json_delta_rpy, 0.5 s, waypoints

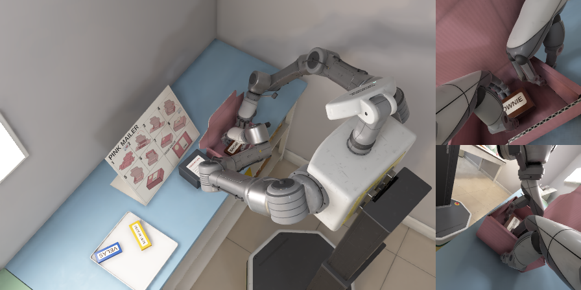R 599 -156 804, -2 7 -100, -30 95 7, 5, tips 16 37 134, 24 58 135, 7 57 135, -12 55 132. L 566 -58 803, 0 0 -100, -98 -20 0, 49, tips 13 -17 134, 25 -82 135, 7 -83 134, -11 -83 132. Base. Camera -158 733 2527, 38 -36 -85, -68 -74 1

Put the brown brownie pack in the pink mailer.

{"right": {"position": {"x": 0.6, "y": 0.5, "z": 1.6}, "grip": 0.00, "thumb": {"thumb_x": -7.0, "thumb_y": 20.9, "thumb_z": -6.9}, "index": {"index_x": -1.6, "index_y": -10.5, "index_z": -4.1}, "middle": {"middle_x": -0.4, "middle_y": -3.6, "middle_z": -1.1}, "ring": {"ring_x": 0.7, "ring_y": -2.6, "ring_z": -1.1}}, "left": {"position": {"x": 0.1, "y": 1.0, "z": -4.3}, "rotation": {"roll": -0.1, "pitch": 0.0, "yaw": 0.0}, "grip": 0.49, "thumb": {"thumb_x": -0.1, "thumb_y": 1.5, "thumb_z": 0.3}, "index": {"index_x": 0.0, "index_y": -0.8, "index_z": 0.1}, "middle": {"middle_x": -0.3, "middle_y": -0.4, "middle_z": 0.0}, "ring": {"ring_x": 0.0, "ring_y": -0.8, "ring_z": 0.0}}, "base": {"forward": 0.0, "left": 0.1, "turn_left": 0.0}}
